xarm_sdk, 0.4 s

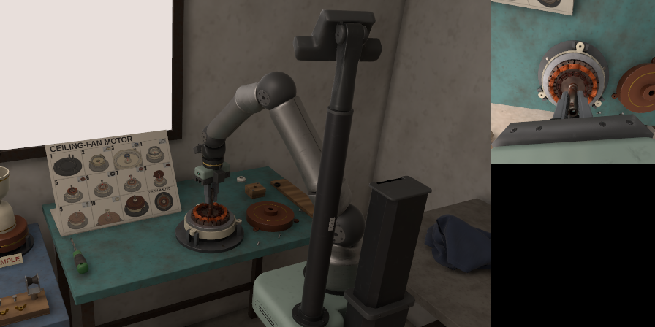R 515 150 936, 1 1 -100, 26 -97 0, 16. Camera -845 797 1748, 79 -45 -41, -47 -88 6
arm.set_servo_cartesian([515.5, 150.4, 935.8, -179.8, -0.4, 15.1])
arm.set_gripper_position(127)

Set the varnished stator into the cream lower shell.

arm.set_servo_cartesian([515.5, 150.6, 929.2, -179.8, -0.5, 15.1])
arm.set_gripper_position(0)
